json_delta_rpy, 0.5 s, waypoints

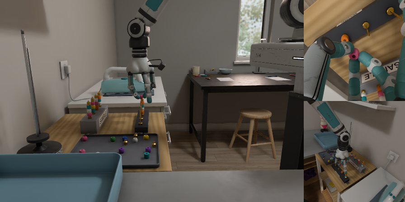R 548 -222 116, 0 0 -100, 100 -8 0, 12, tips 0 -14 146, 89 -29 145, 8 11 146, -8 11 146, -89 -29 145. Base. Camera 632 669 313, -14 -96 -24, -99 15 -2

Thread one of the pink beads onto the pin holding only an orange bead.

{"arm": {"position": {"x": -3.8, "y": -24.8, "z": 1.0}, "rotation": {"roll": -0.4, "pitch": 0.1, "yaw": -4.1}, "grip": 0.00, "thumb": {"thumb_x": 0.0, "thumb_y": 7.0, "thumb_z": -3.1}, "index": {"index_x": -0.4, "index_y": 0.0, "index_z": 0.2}, "middle": {"middle_x": -4.0, "middle_y": -5.7, "middle_z": -3.2}, "ring": {"ring_x": 3.4, "ring_y": -5.0, "ring_z": -2.9}, "little": {"little_x": 0.2, "little_y": 0.0, "little_z": 0.1}}, "base": {"forward": -0.1, "left": 0.0, "turn_left": 0.0}}
